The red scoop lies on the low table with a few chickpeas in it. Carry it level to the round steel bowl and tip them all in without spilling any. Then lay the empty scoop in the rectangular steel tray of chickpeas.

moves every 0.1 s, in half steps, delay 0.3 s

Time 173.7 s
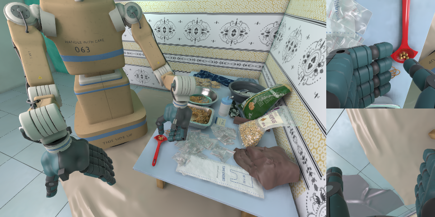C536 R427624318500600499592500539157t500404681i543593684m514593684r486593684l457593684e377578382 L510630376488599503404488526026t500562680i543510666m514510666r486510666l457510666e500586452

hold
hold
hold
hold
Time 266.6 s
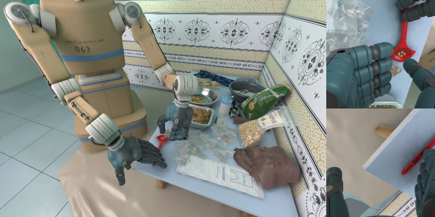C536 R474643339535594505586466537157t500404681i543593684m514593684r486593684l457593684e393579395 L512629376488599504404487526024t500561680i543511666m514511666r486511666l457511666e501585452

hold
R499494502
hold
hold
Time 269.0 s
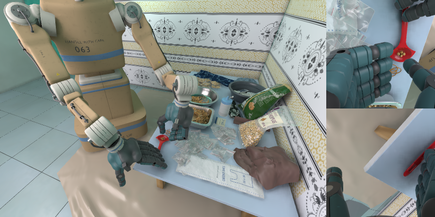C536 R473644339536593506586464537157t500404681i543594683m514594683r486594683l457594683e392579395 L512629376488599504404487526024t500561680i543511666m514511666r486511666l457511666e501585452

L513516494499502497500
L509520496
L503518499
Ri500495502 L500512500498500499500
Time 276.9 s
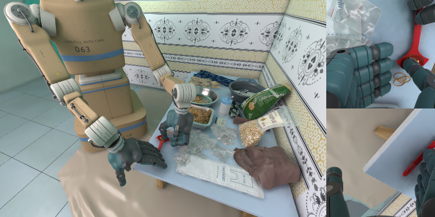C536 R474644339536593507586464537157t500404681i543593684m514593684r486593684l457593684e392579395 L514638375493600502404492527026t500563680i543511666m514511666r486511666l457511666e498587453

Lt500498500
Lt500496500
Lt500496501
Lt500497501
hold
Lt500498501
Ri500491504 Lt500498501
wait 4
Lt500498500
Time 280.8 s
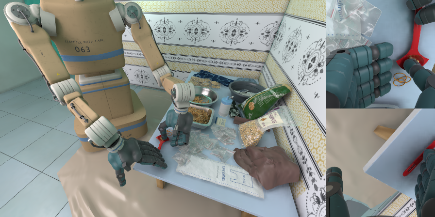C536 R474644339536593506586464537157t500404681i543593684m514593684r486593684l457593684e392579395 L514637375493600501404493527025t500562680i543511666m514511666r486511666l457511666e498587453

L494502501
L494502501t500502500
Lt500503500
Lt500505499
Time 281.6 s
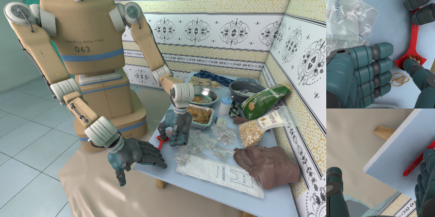C536 R474644339536593507586464537157t500404681i543593684m514593684r486593684l457593684e392579395 L513638375493600502404493527026t500563680i543511666m514511666r486511666l457511666e497587453

Lt500497501
Lt500495501
Lt500494500
Lt500493500
Ri500492504 Lt500493500
L500500500
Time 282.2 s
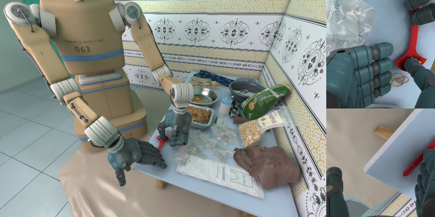C536 R474644339536593507586464537157t500404681i543593684m514593684r486593684l457593684e392579395 L512637375493600502404493527027t500564680i543511666m514511666r486511666l457511666e497588453

hold
hold
Lt500497501
Lt500498501
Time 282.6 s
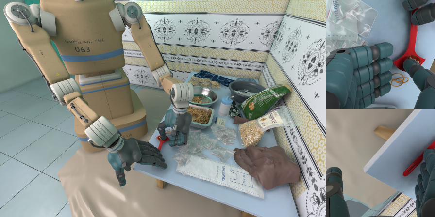C536 R474644339536593506586464537157t500404681i543594684m514594684r486594684l457594684e392579395 L512637375493600502404493528024t500561680i543511666m514511666r486511666l457511666e497588453

Ri500491503 Lt500499501
Lt500500501
hold
Lt500501500
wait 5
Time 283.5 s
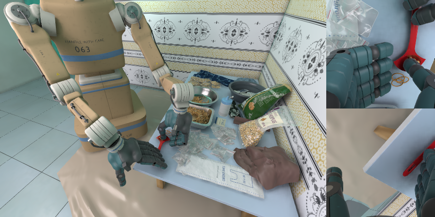C536 R474644339536593507586464537157t500404681i543593684m514593684r486593684l457593684e392579395 L513637375493600502404493528025t500562681i543511666m514511666r486511666l457511666e497587453

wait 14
L497500501
L496500500499498497500
hold
L496500500
hold
L497498501
hold
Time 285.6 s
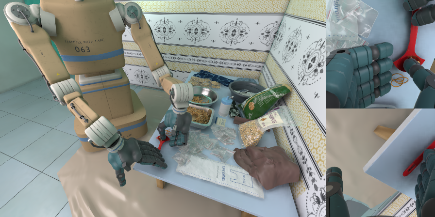C536 R474644339536593507586464537157t500404681i543593684m514593684r486593684l457593684e392579395 L512637375493600502404493527025t500562681i543511666m514511666r486511666l457511666e497588453

hold
hold
hold
hold
hold
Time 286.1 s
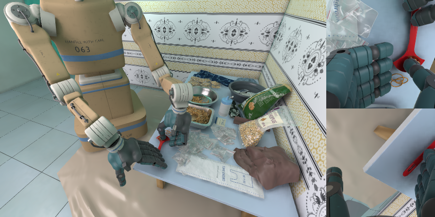C536 R474644339536593507586464537157t500404681i543593684m514593684r486593684l457593684e392579395 L512637375494600502404494527025t500562681i543511666m514511666r486511666l457511666e497588453

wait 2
L497496501
L497494501
L497492501
L498488499
L500488500
L500486500
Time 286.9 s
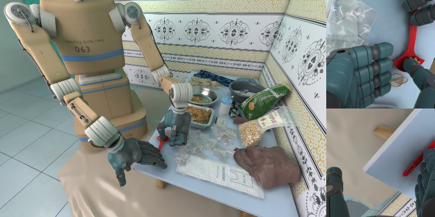C536 R474644339536593507586464537157t500404681i543593684m514593684r486593684l457593684e392579395 L512637375494600502404494527025t500562681i543511666m514511666r486511666l457511666e496588453

L499484502
L500482500
L500482500
L499480502
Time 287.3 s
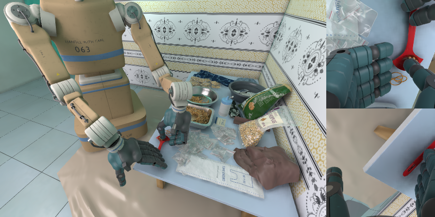C536 R474644339536593507586464537157t500404681i543593684m514593684r486593684l457593684e392579395 L512635375494600501404494527025t500562681i543511666m514511666r486511666l457511666e497588453

L501480503
L502484501
L502488501
L502492501
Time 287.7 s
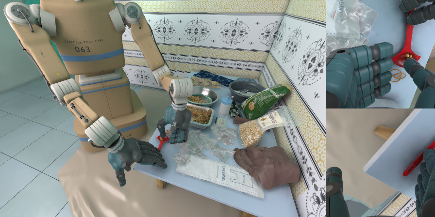C536 R474644339536593507586464537157t500404681i543593684m514593684r486593684l457593684e392579395 L512632375494600501404494527025t500562681i543511666m514511666r486511666l457511666e498587452

hold
hold
L499496502
hold
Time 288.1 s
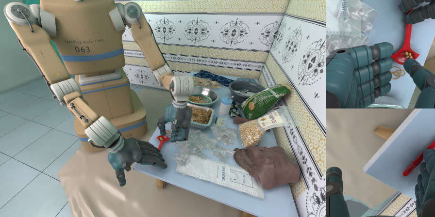C536 R474644339536593507586464537157t500404681i543593684m514593684r486593684l457593684e392579395 L513630375494600501404494527025t500562681i543511666m514511666r486511666l457511666e499586452

L499496502500502500500
L498498499500506500500
L500498496502510501500
L500500488502518504500
L500502486502526504500
L496504483502530504500
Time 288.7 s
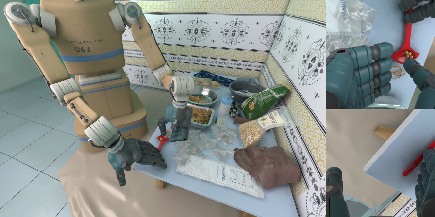C536 R474644339536593507586464537157t500404681i543593684m514593684r486593684l457593684e392579395 L513630375494600502405494530025t500562681i543511666m514511666r486511666l457511666e499586451

L495506482502534504500
L493508481502536504500
L492510483502534504500
L491510485501532503500
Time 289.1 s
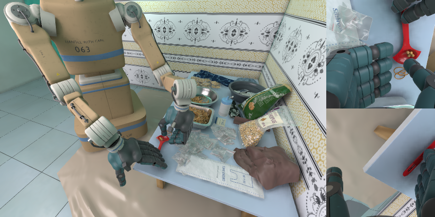C536 R474644339536593506586464537157t500404681i543593683m514593683r486593683l457593683e392579395 L513632371491599506413490548025t500562681i543511666m514511666r486511666l457511666e498583446

L490510486501528503500
L493510493502518501500
L497508498
hold
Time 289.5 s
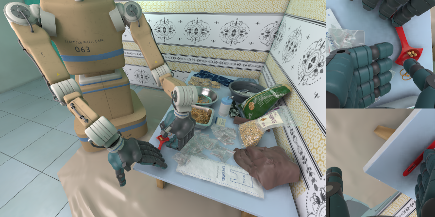C536 R474644339536593506586464537157t500404681i543593683m514593683r486593683l457593683e392579395 L511635368490599509428487568025t500562681i543511666m514511666r486511666l457511666e496581441

hold
hold
L499498502
L499500502497500501500
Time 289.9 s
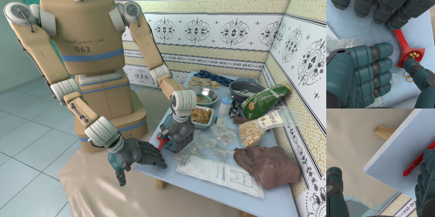C536 R474644339536593507586464537157t500404681i543593683m514593683r486593683l457593683e392579395 L510637367491599511432486572025t500562681i543511666m514511666r486511666l457511666e495581440

L499504502
L499504502
L499502502
L499500502
L499500502
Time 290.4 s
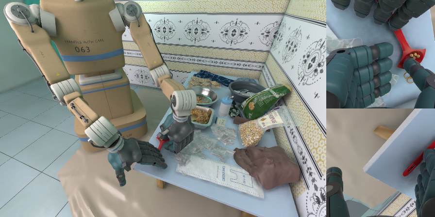C536 R474644339536593507586464537157t500404681i543593683m514593683r486593683l457593683e392579395 L510638367490599509432486572025t500562681i543511666m514511666r486511666l457511666e495582441

hold
L499496502
hold
hold
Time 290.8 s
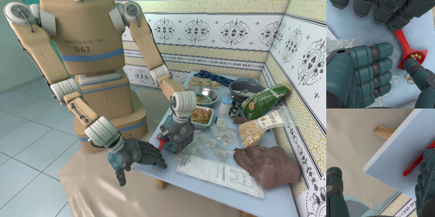C536 R474644339536593506586464537157t500404681i543593683m514593683r486593683l457593683e392579395 L510638367490599510432486572025t500562681i543511666m514511666r486511666l457511666e495582441

hold
hold
hold
L498496499
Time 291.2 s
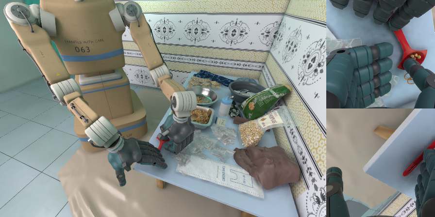C536 R474644339536593507586464537157t500404681i543593683m514593683r486593683l457593683e392579395 L510638367490599510432486572025t500562681i543511666m514511666r486511666l457511666e495582441

L496496500499500497500
hold
L494496501499500497500
L495496504
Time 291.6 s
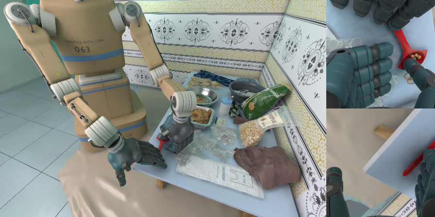C536 R474644339536593506586464537157t500404681i543593683m514593683r486593683l457593683e392579395 L510638367490599510432486572025t500562681i543511666m514511666r486511666l457511666e495582441

L495496504497500498500
L497496505
L497496505
L497496505499500497500
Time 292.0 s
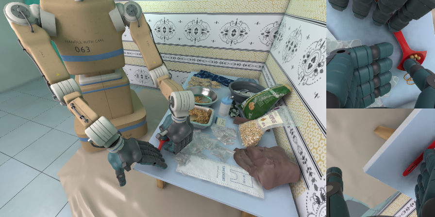C536 R474644339536593507586464537157t500404681i543593683m514593683r486593683l457593683e392579395 L510638367492599509432488572025t500562681i543511666m514511666r486511666l457511666e494583442

L497496505498500496500
L497494505
L498496506498500499500
L500496504
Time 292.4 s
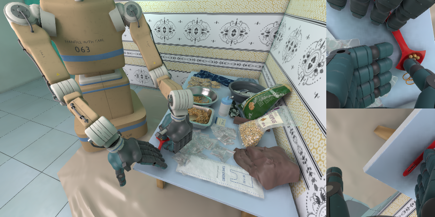C536 R474644339536593507586464537157t500404681i543593683m514593683r486593683l457593683e392579395 L509638368493599508431490572025t500562681i543511666m514511666r486511666l457511666e493584443

hold
hold
hold
hold
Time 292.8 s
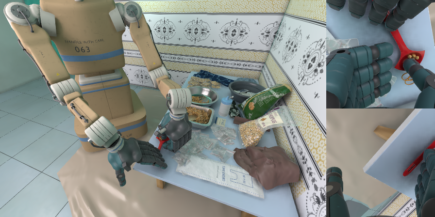C536 R474644339536593507586464537157t500404681i543593683m514593683r486593683l457593683e392579395 L509637368494600507431491572025t500561681i543511666m514511666r486511666l457511666e493585444

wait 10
Ri500491504
hold
hold
hold
hold
hold
hold
Ri500490504
hold
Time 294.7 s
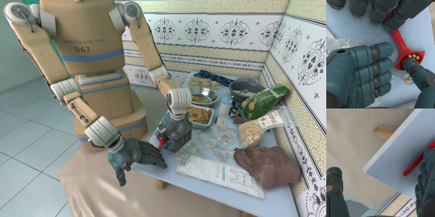C536 R474644339536593507586464537157t500404681i543594683m514594683r486594683l457594683e392579395 L509638368494600507431491572025t500561681i543511666m514511666r486511666l457511666e493585444

hold
L496496502499502497500
hold
L496496502
hold
